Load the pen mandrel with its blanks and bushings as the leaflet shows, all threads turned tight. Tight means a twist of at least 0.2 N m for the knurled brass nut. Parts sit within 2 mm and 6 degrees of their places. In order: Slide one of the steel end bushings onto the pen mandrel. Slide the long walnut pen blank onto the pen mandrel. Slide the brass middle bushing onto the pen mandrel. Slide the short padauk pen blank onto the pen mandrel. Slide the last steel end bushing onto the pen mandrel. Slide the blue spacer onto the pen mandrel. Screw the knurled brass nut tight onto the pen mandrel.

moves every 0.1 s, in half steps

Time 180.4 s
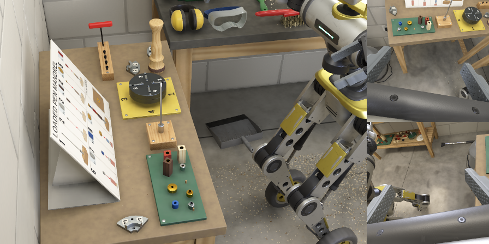C541 R534689606548554431414511449110e536708690 L594690515423564509515504599110e688704506

hold
B504500498
B516500492
B531500484
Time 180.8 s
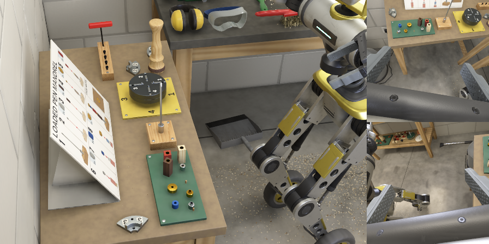C541 R531689606547554430414511451110e534708690 L589689514423563510517504598110e685704504

B544499477
B553498473
B556498471
L497500500 B554499472
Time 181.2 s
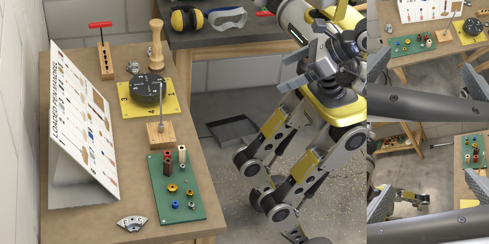C541 R507689606541554426410511458110e519708690 L557690509425564517525504597110e655704493

B547499475
B535499481
L504498501 B521500489
hold
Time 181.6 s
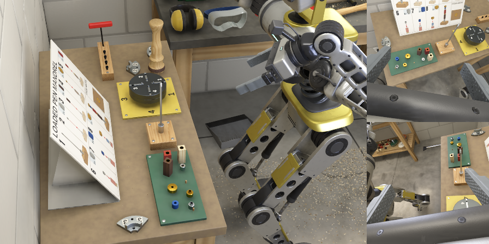C541 R493689607537554424408512463110e508708690 L539690508426564521530504595110e632704485

hold
hold
hold
hold
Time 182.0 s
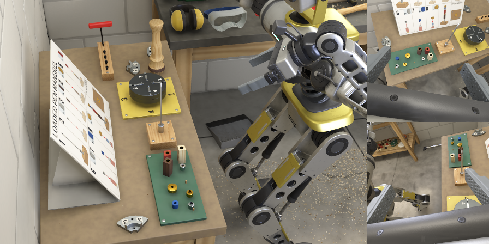C541 R495689607537554424408511463110e508708690 L540689508426564520530504595110e632704485

hold
L493508496501494511500
L484516492504488524500
L478520492507486529500
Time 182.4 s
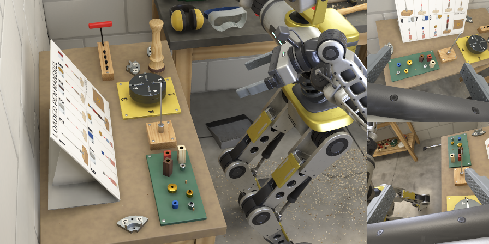C541 R495689607537554424408511463110e508708690 L538692507418554517524505597110e629714482

L475520493506484531500
L473520496506482531500
L471524497507482529500
L467532499506480528500
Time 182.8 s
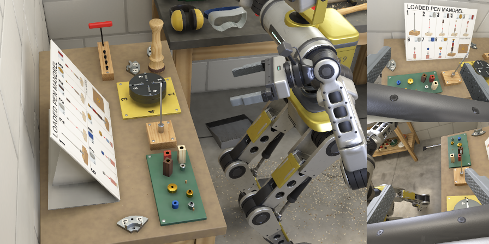C541 R495689607537554424408511463110e508708690 L532697506406533507509504599110e614739481

L461540507507478524500
L453548526506478508500
L450550542506482492500
L463540542503490484500e512428479
